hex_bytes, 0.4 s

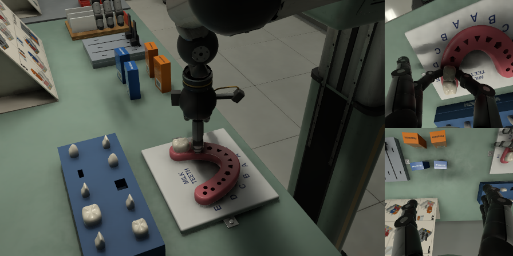R -212 328 876, 0 100 0, 43 0 -90, 126, tips 0 -75 145, 23 74 147, 0 74 147, -23 74 147. L 13 544 658, 1 100 2, 1 2 -100, 20, tips 0 21 144, 23 -83 144, 0 -17 146, -23 -87 141. Base. Camera 599, 0 61 79, 100 0 0

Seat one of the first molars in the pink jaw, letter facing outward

8008008008008008000008008008008008008008008008008008008008097FD7D5800800800CCE8008348088008008008007B880A80081080B800800800
